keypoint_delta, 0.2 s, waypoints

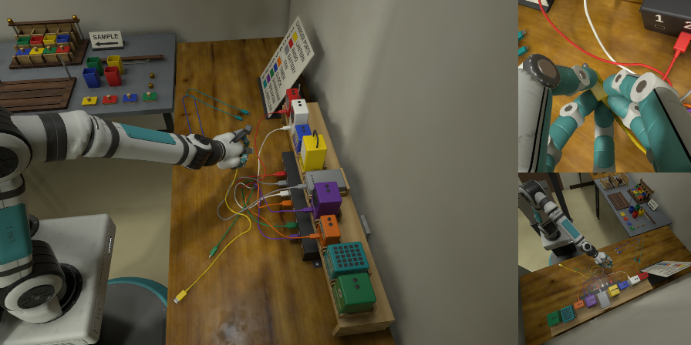R -40 786 716, 45 65 61, -26 75 -61, 12, tips 0 -24 145, 12 -4 147, 6 7 145, -6 8 145, -12 -4 148. Base. Camera 906, 1 78 63, 100 -1 0

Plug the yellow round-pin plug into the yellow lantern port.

R503494503528510465529491483t500506497i486505492m493491493r506492494l515505491
